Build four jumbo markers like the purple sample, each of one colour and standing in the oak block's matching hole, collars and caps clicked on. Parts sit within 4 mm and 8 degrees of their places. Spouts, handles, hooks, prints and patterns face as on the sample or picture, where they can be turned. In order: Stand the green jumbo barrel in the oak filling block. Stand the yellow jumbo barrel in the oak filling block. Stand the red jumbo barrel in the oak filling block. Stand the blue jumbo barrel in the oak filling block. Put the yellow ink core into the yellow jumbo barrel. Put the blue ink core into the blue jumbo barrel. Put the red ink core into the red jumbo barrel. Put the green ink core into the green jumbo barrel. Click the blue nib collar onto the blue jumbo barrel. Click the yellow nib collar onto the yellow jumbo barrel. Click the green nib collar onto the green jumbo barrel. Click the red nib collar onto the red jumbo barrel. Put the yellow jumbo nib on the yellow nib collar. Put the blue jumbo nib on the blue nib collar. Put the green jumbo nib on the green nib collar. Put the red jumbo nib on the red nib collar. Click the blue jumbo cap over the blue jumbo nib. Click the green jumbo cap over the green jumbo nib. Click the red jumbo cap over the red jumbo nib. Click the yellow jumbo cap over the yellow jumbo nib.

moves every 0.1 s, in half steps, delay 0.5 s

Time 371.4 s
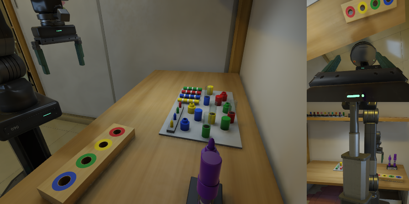C526 R425531387500600500442500419110e351428421

hold
B501504500
B503513500
R501500503 B507526500
B511539500
B513550500
B514557499
B515560499
B516560500
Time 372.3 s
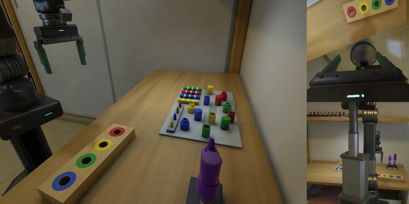C526 R427531388500600500441500419110e353428422

B516558500
B514552500
B511544500
B508533500
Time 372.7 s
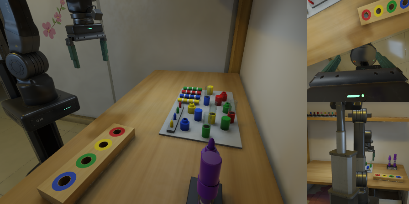C526 R445531403500600500441500419110e369428435

B505520499
B502508500
hold
hold
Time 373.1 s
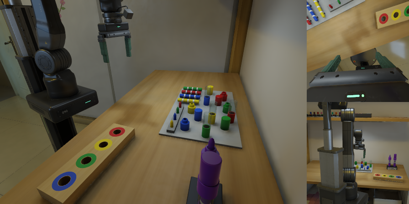C526 R465531419500600500441500419110e389428451

hold
hold
hold
hold
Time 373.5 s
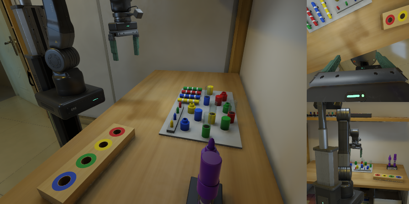C526 R471531424500600500441500419110e397428458

R510490491500500500460
R525484479498500499460
R547490460499500497460
R563502444497500497460
R575512434498500495462
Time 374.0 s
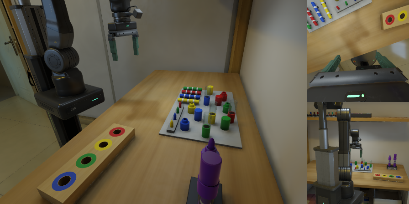C526 R470531424500600500441500419110e397428458

R578520433496500494500
R578524433496500494500
R578526433494500493500
R578530433495500492500
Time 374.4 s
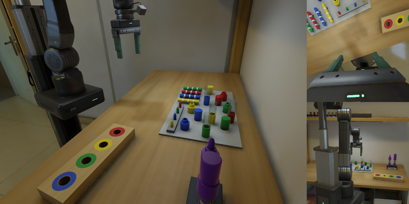C526 R476529420501600499441500419082e401429456

R577532435495500492500
R575532434495500492500
R575534434494500493500
R575536436494500493500
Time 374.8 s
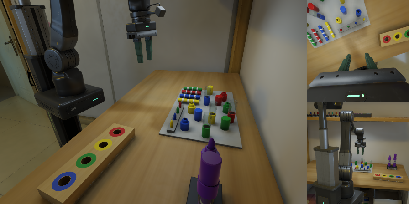C526 R493533405504600497441500419044e418434449

R574538438495500492500
R572540437495500492500
R572544439496500494500
R568548444496500494500
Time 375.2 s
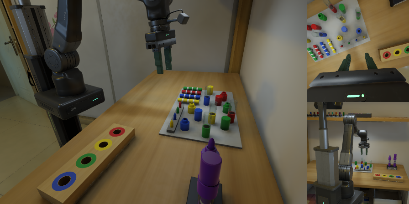C526 R510540391509599494441500419044e434442440

R559548449496500494500
R540542466
R522534480
R507520492499500497500
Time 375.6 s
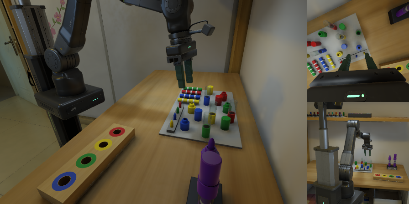C526 R526549377513599490441500419044e448454432

R501512498
R497506501
R497506501
R497504501
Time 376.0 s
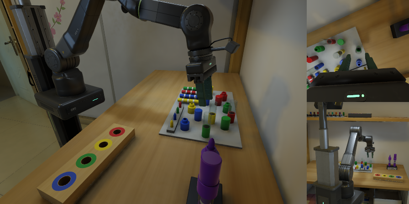C526 R539559366516598488441500419044e460468425

hold
R499500502
hold
hold
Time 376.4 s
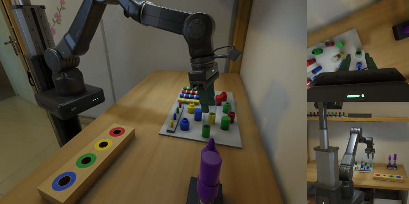C526 R540563365517598488441500419044e461470424

hold
hold
hold
R496496500
hold
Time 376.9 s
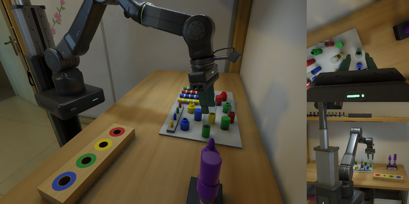C526 R540564365517598488441500419044e461471424

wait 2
R494510500
R492522499
R494532498
R501534496
R501530496
R501520496
